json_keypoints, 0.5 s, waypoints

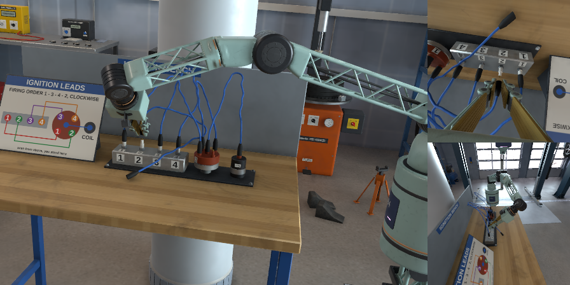R 1074 22 151, -1 -73 -68, 100 0 -1, 17. Base. Camera 604 1558 692, 12 -93 -34, -99 -15 7
{"arm": {"points": [1075.5, 110.4, 232.0, 1056.1, 22.3, 150.7, 1092.9, 22.3, 150.3]}, "base": [0.0, 0.0, 0.000]}

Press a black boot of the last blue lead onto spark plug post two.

{"arm": {"points": [1075.8, 111.6, 209.1, 1065.3, 22.3, 128.9, 1085.3, 22.5, 128.6]}, "base": [0.1, 0.0, 0.000]}
